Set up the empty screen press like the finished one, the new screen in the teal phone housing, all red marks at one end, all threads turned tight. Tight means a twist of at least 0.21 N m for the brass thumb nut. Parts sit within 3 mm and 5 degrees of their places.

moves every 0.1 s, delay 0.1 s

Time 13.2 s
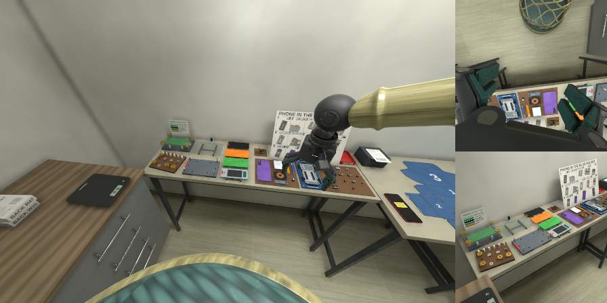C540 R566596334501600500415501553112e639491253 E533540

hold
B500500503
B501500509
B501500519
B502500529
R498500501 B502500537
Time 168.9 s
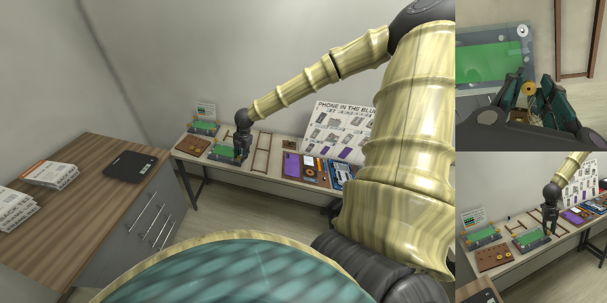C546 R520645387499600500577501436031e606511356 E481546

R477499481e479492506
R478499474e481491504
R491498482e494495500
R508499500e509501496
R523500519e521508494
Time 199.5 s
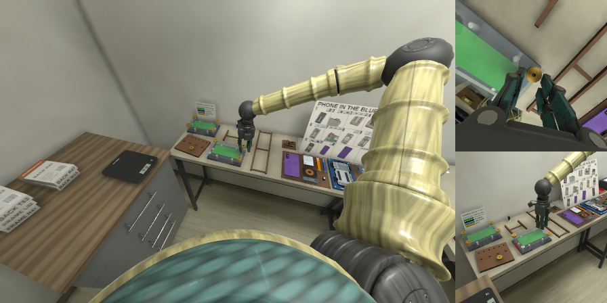C546 R525646403500600500600500509032e619530359 E481546

R495500526e488504509
R492500507
R495500482
R500499467
R505498474
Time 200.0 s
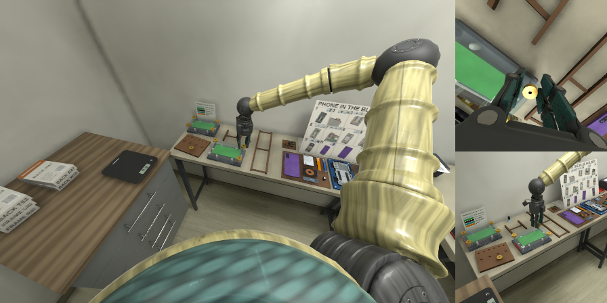C546 R523646409500600500600500509032e615530360 E481546

R507499493
R504500518e502506502
R499501532
R495501526
R492501507
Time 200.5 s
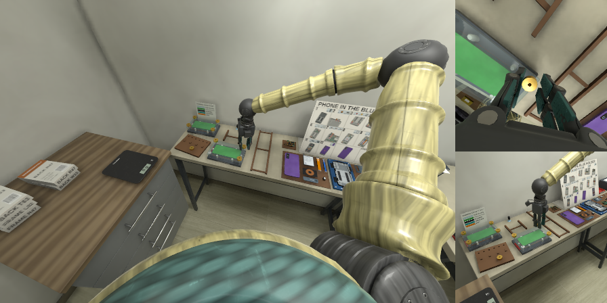C546 R524646409500600500600500509032e617531360 E481546

R495499482
R500498467e511496492
R502498473
R503499487
R502500497
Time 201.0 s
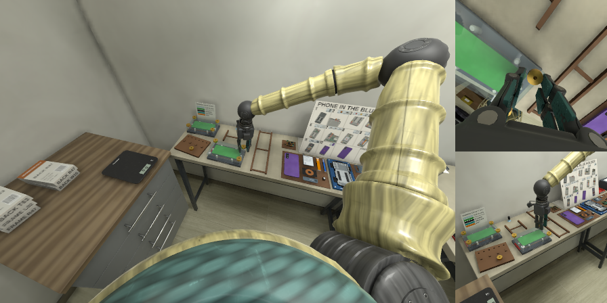C546 R523646403500600500600500509032e618530359 E481546

hold
hold
hold
R502500501
R504500504
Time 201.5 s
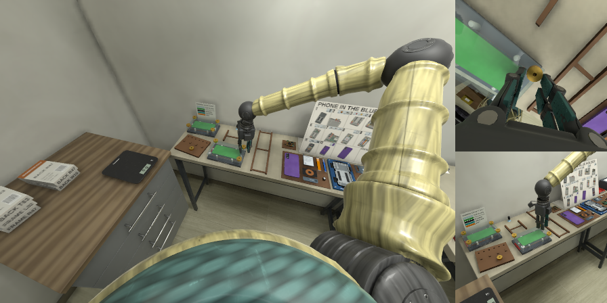C546 R524646402500600500600500509032e619530358 E481546

R502499516
R499500526
R495500521
R493500505e492502505
R495499486e503500498
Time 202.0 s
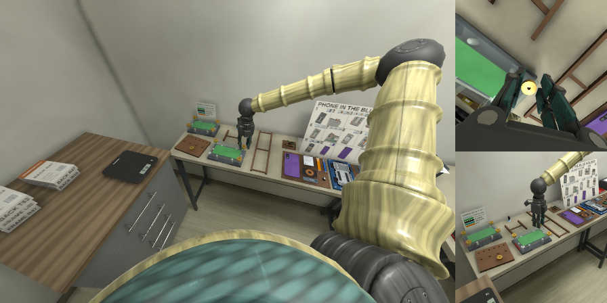C546 R524646410500600499600500509031e616531360 E481546

R500499474
R505499479
R507499494
R504500514
R499501526
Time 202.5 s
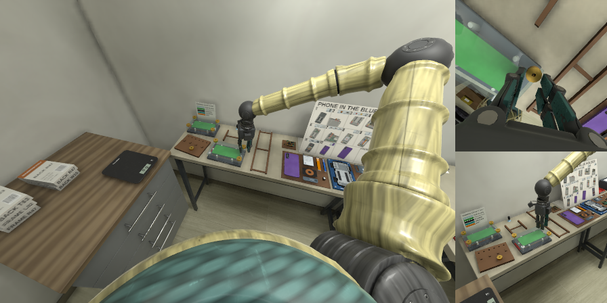C546 R525646403500600500600500509032e619530359 E481546

R495501521
R492500505
R495499485e502501499
R499498474
R503499478
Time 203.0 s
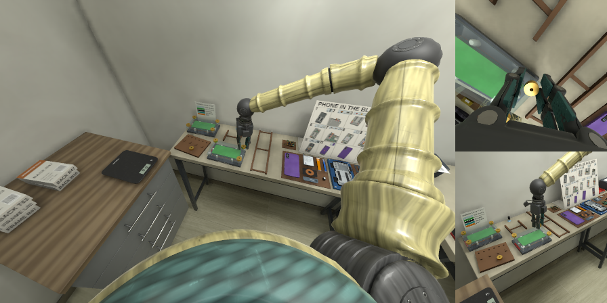C546 R523646408500600500600500509032e616530360 E481546

R503499488
R502500496
hold
hold
hold
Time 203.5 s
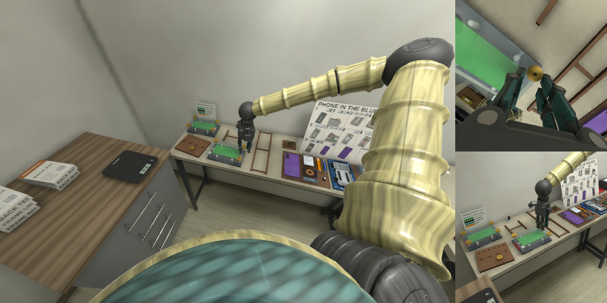C546 R524646402500600500600500509032e619530358 E481546

R498490500
R493482501
R475483503500501500500
R455491506e462492519
R443498508500502500500e451495524
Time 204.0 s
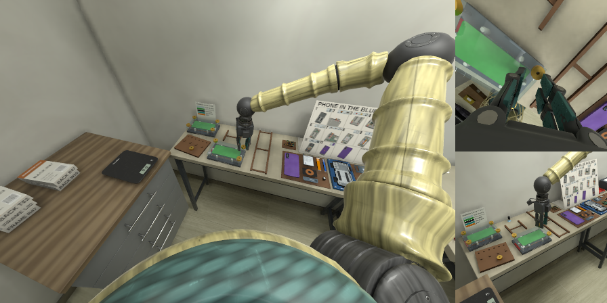C546 R520641403500600500600500508032e615527359 E481546

R439501509500502500500e446497524
R440501508500502500500e444498522
R440501508500502500500e445501520
R439501508501502501500e446502517
R439501509501502501500e446504514
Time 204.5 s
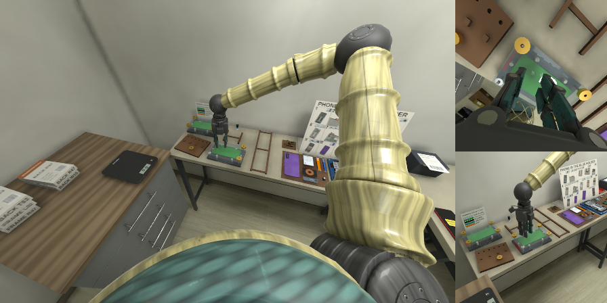C546 R489641407501600499600499505032e586525371 E481546

R440501509500502501500e446507512
R440501508500502501503e446509510
R442504508501502501500e448510508
R448507507501502500500e452512506
R466512505
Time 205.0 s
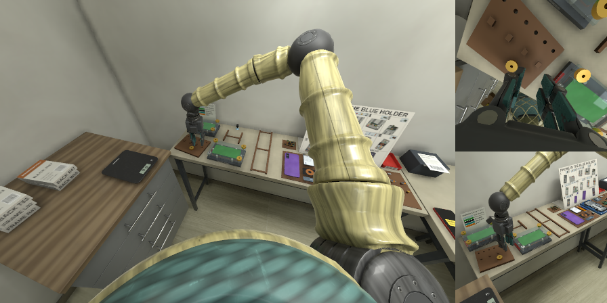C546 R457641411500600499600500501035e557529377 E481546

R485516502
R498511501
hold
hold
R500500500
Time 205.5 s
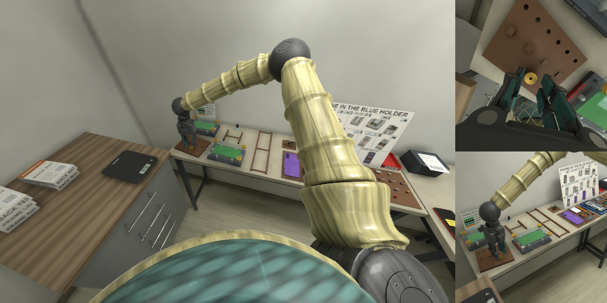C546 R447647412500600500600500500035e547533378 E481546

hold
hold
hold
R500500500
hold
hold
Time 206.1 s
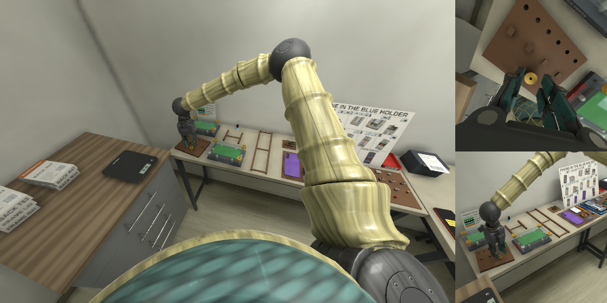C546 R448647412500600500600500500035e547533378 E481546

R500507500
R500515500
R499518500
R499514500
R500507499
